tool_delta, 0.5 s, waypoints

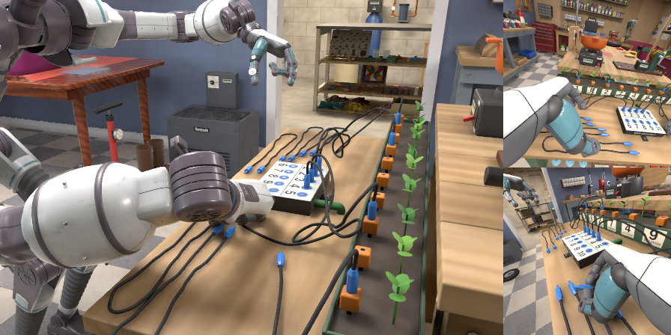R -38 410 763, -28 77 58, 90 -1 44, 2, tips 26 40 134, 27 69 136, 8 54 93. L 58 216 1207, -6 76 -65, -100 0 9, 50, tips 21 -9 153, 21 -106 154, 8 -54 93. Base. Camera 409, 0 37 93, 100 0 0

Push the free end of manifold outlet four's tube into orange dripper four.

R498500502500500500499t499512494i502488494m500500493 L500499501500500500499t501500500i500500500m500500500 B500500500
